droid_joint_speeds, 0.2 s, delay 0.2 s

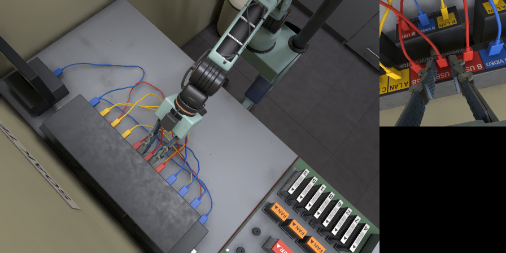R joints -8 24 2 79 -11 38 16, 729 85 997, 65 0 -76, 0 100 0, 26. Torso joints 163. Base. Camera 851 229 1786, -31 -15 -94, -69 71 12

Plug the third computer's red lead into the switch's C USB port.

[0.01, -0.24, 0.02, 0.08, 0.04, 0.19, -0.03, 0.81, 0.000, 0.000, 0.000, 0.00]
